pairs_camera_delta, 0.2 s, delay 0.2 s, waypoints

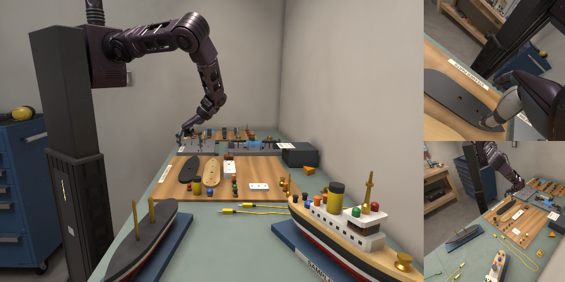R -83 11 955, 0 97 23, -100 -2 8, 68, tips 13 -1 104, 20 79 106, 5 80 106, -8 34 56, -18 33 50. Base. Camera 357, -1 -97 -26

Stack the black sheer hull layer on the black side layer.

position x=+0 y=+0 z=+0 grip=-1 thumb thumb_x=+0 thumb_y=+0 thumb_z=+0 index index_x=+0 index_y=+0 index_z=+0 middle middle_x=+0 middle_y=+0 middle_z=+0 ring ring_x=+0 ring_y=-1 ring_z=-1 little little_x=+0 little_y=+0 little_z=-1 | base forward=+0 left=+0 turn_left=+0.0
